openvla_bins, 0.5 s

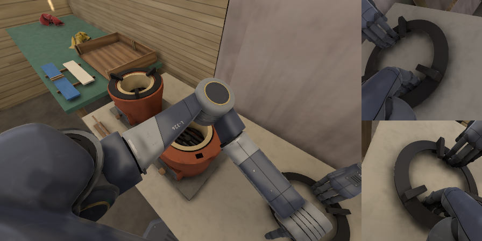R 551 263 525, 21 61 77, -90 43 -9, 84, tips 15 -3 124, 21 96 126, 4 96 125, -12 97 122, -28 97 106. L 312 341 462, -17 73 66, -91 15 -39, 84, tips 15 2 124, 21 -96 126, 4 -96 125, -12 -97 122, -27 -96 107. Base. Camera 602, 0 -64 -77

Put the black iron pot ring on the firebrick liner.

139 124 131 128 128 128 194 128 128 128 128 126 128 128 128 128 127 127 128 128 128 128 117 131 125 128 128 128 194 128 128 128 128 131 128 128 128 128 128 129 128 128 128 128 128 128 128
